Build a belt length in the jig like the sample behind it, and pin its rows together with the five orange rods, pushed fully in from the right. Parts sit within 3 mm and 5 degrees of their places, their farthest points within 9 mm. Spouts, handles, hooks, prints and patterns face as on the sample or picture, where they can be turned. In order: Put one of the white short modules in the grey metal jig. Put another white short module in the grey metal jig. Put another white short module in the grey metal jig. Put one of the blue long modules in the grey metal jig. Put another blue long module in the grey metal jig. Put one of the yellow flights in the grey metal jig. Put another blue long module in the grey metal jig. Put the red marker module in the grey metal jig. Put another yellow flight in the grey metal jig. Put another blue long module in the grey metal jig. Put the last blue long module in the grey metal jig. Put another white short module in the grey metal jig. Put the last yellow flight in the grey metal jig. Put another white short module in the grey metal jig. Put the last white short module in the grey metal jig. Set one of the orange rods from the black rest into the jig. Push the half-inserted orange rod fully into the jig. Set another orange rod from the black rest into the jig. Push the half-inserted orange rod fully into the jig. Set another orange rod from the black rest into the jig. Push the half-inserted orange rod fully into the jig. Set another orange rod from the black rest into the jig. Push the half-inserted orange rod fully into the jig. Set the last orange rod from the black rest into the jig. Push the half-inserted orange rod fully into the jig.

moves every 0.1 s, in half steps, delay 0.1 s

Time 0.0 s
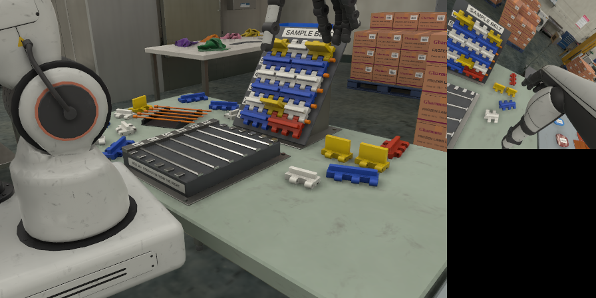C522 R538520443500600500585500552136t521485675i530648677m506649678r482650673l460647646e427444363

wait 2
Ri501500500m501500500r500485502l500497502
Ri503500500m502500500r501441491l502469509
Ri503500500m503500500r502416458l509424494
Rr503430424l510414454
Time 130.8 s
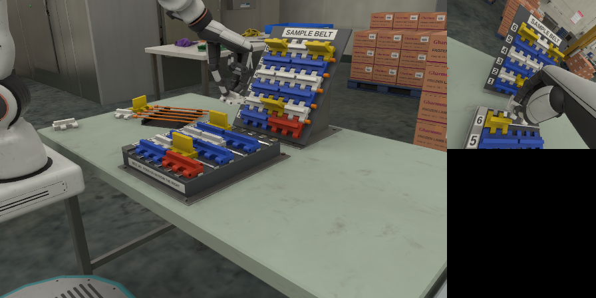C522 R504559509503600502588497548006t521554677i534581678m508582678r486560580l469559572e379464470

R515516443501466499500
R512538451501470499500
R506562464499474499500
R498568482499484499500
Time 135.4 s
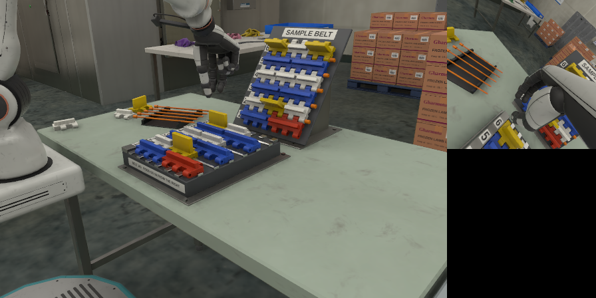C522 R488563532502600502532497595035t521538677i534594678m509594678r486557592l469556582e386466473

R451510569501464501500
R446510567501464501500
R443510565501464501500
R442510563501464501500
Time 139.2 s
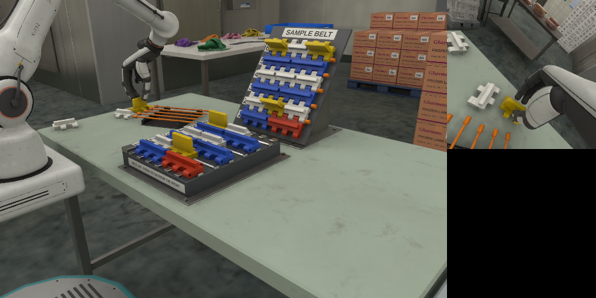C522 R418586606500600501414500551024t522544677i534589678m509589678r486557594l470556585e396482513

R500526497t500504500i500495500m500495500
R500514497t500505500i500495500m500495500
R500506497t500505500i500495500m500495500
R500502497t499505500i500495500m500499500
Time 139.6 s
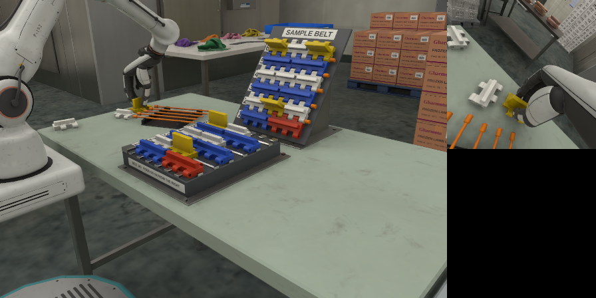C522 R418591606500600500414500551013t522549677i534583678m509583678r486557594l470556585e397483515

Rt499505500i500500499
Rt500506500
Rt500503499i499496499m500498499
Rt500509496i499491498m500494497r500500497l500500498
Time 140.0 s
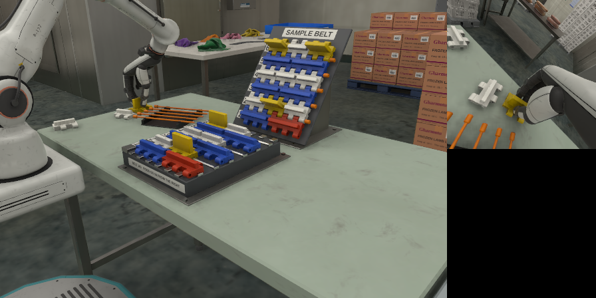C522 R418591606500600500414500551009t522553677i534583678m509583678r486557594l470556585e397483515

Rt501515494i498488497m500490496r500500496l501500496
Rt502519493i498489496m500491496r500500496
Ri498491497r500500496l501501496
Rr500500496l501501496
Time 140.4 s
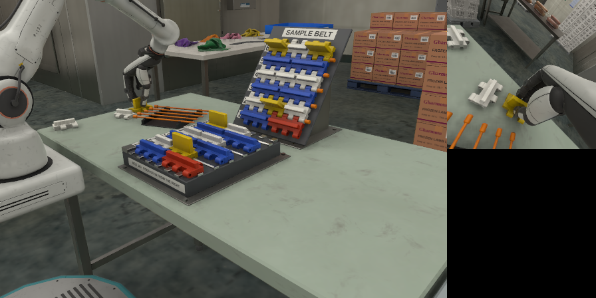C522 R418591606500600500414499551006t521553676i534579678m509580677r486557590l470556581e397483515

R500492497r500500496
R501480496r500501496l500501497
R507456490r499501496l500501497
R517436478500502500500
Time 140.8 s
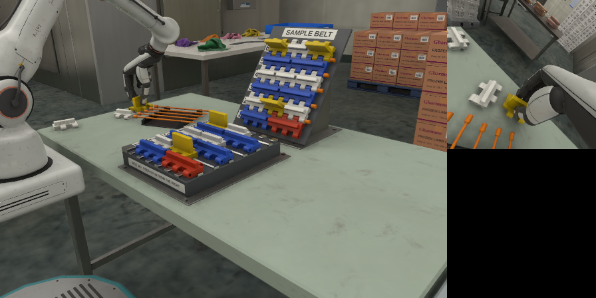C522 R418587605500600500414499551006t521553676i534580678m509581677r486558584l470558576e397482513

R536432455500510500500r499501497l500501497
R555442434500518500500
R563458422500526500500
R569468416500532500500r500502498l500501499
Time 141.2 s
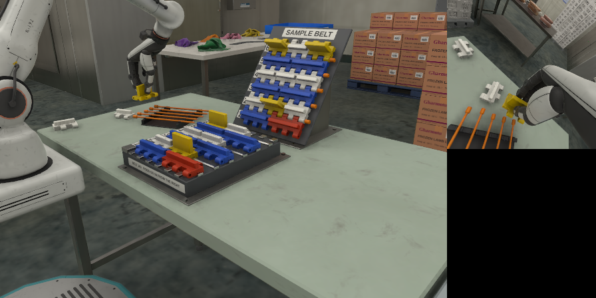C522 R427575595500600501420499560006t521553676i534580678m509581677r486558581l469559573e396477505

R567478418500536500500
R567484418500538500500
R567486418499538501500r500502499
R570484415499538499500
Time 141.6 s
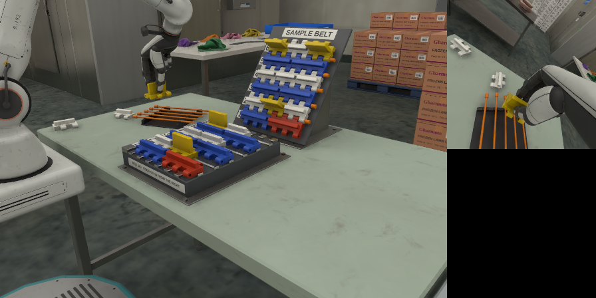C522 R442571577499600502439498580006t521553676i534580678m509581677r486560580l469560572e393471492

R567484418499536499500
R569484416499538499500
R567486418499538499500
R567484418499536499500
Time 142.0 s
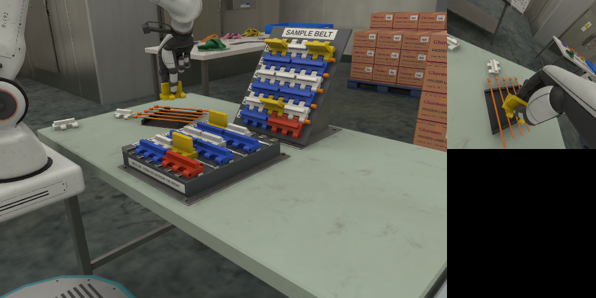C522 R460567557500600503468497595006t521553676i534580678m509581677r486561579l469560572e390467480

R569484416499536499500
R569484416499538499500
R569486416499538499500
R567486421499538499500
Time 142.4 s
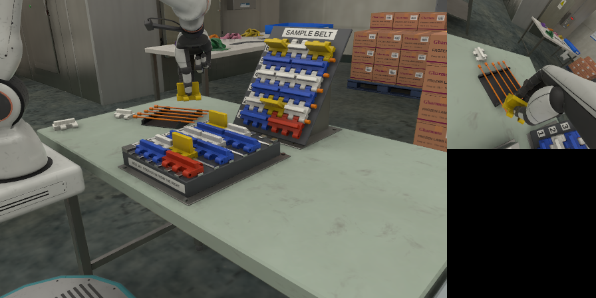C522 R475564538500600504497496600006t521553676i534580678m509581677r486561579l469560572e388466475

R570484418499538499500
R567484418499536499500
R567486418499538499500
R570484418499538499500
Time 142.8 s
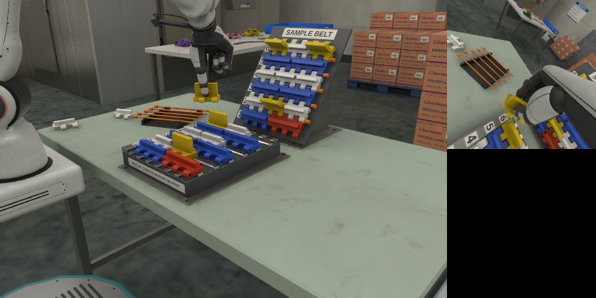C522 R490561520500600504526496597006t521553676i534580678m509581677r486561579l469560572e389466471

R570484418500538497500
R567486421498538496500
R569488419497538497500
R567494421499536499500
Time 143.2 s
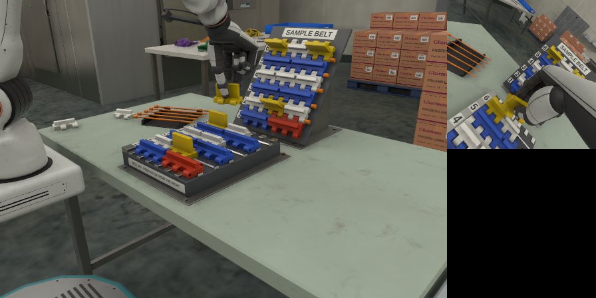C522 R505558502502600504552496585006t521553676i534580678m509581677r486561579l469560572e392467468

R569510422499534499500
R566528425499532499500
R550554443499524499500
R531568463498512496500
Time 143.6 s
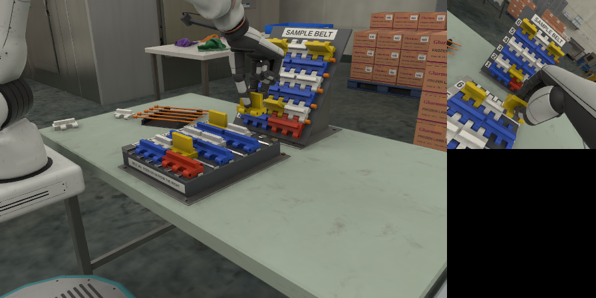C522 R519565486501600504571496571006t521553676i534580678m509581677r486561579l469560572e400470465

R516562482498506496500
R505544494
R500520500
hold
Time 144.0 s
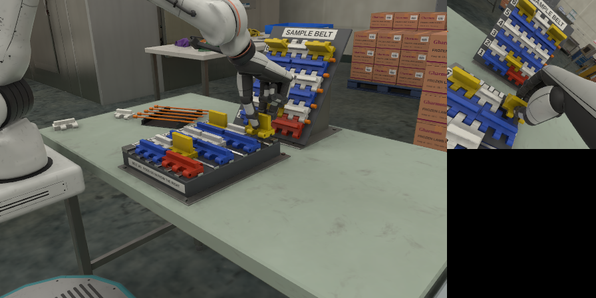C522 R522575483503600504573496569006t521553676i534580678m509581677r486561579l469560572e405472464

hold
hold
hold
Rt503519494
R494500503
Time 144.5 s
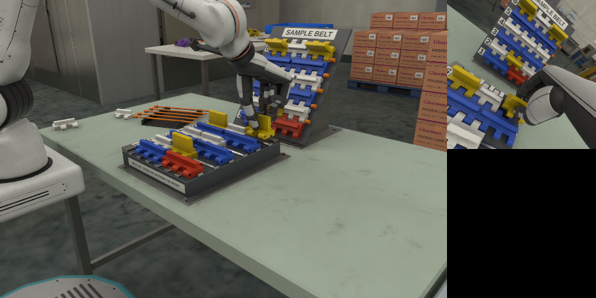C522 R522575483503600503572495569006t522553676i534580678m509581677r486561579l469560572e404472464

hold
R497498503
hold
hold
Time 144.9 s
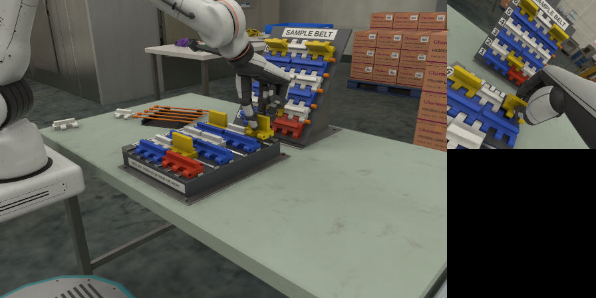C522 R521575484503600503572495569006t522553676i534580678m509581677r486561579l469560572e404472464

hold
R499500499500500503500
R497504497500502506500
R497506497
R497506500
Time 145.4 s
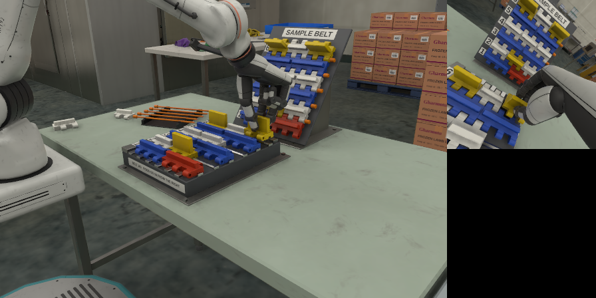C522 R521576484501600503573497568006t522553676i534580678m509581677r486561579l469560572e405472464

R496508502
R496508502
R497508500
R497508500
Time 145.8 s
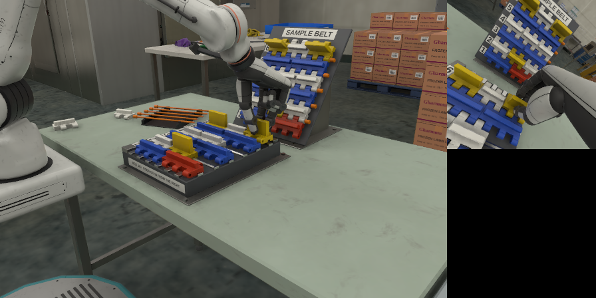C522 R521578484501600503573497568006t522553676i534580678m509581677r486561579l469560572e406473464

R497508500
R499506501
R500504500
hold
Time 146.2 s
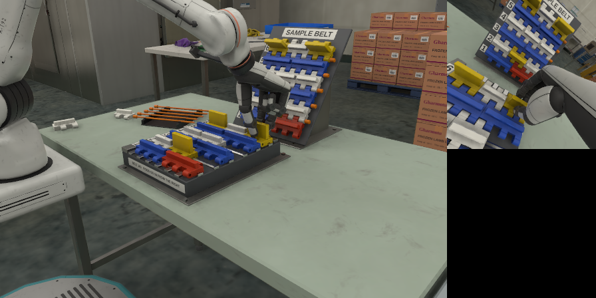C522 R521580484501600503573497568006t522553676i534580678m509581677r486561579l469560572e407473464

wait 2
R497498500t502510497i499495499m499496499
R497496500t500501500i500499500m500499500
Rt500499500i500501500m500501500
R500492500t500499500i500501500m500501500
R500484500t500499499i500502499m500502499
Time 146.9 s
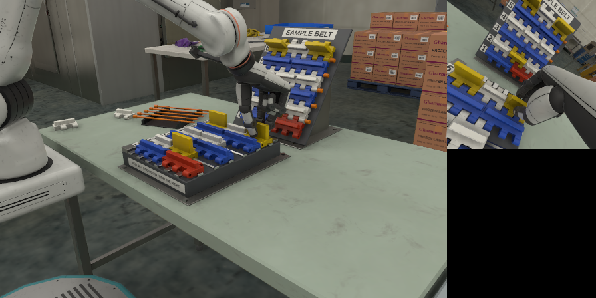C522 R521580484501600503573497568009t522551677i534581679m509581678r486561579l469560572e406473464

R497474500t500498499i500503499m500503499
R492454503t500492500i500508500m500508500r500499502l500499502
R482438511t500491500i500509500m500508500r500497509l501497507
R460432526500506500500r500498506l500498505
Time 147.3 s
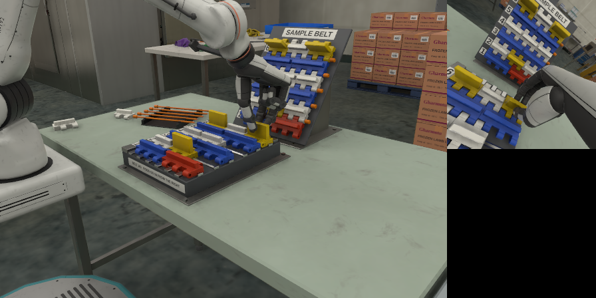C522 R520572484501600503573497568020t521546676i534587678m509588677r486560581l469559574e402471465

R435442538500514500500t500497500m500502500r500496506l501498507
R420462549500522500500r500497505l501499506
R412482555499528501500
R414498552499530501500r500500503
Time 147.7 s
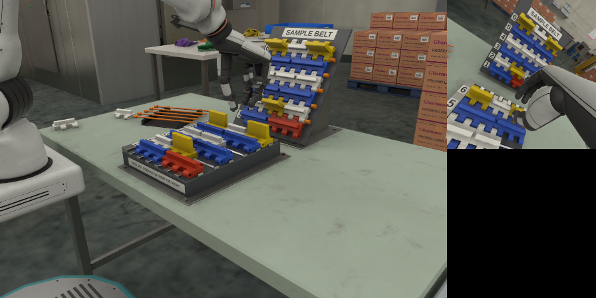C522 R505562493502600503582497558029t521541676i534592678m509591677r486556590l469556583e380464468

R420506549499528501500r500501502l500500501
R427508547500526503500r500501502
R439508539500524503500
R441508535500522503500r500501502
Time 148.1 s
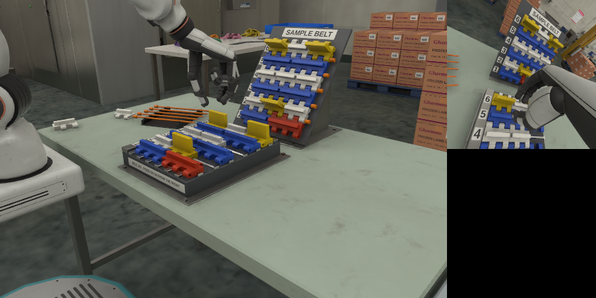C522 R489563504502600503592497539029t521541676i534592678m509591677r486556593l469556584e362463467

R443508535499522501500
R443506535499522501500
R445508536500520503500
R443508535501522501500
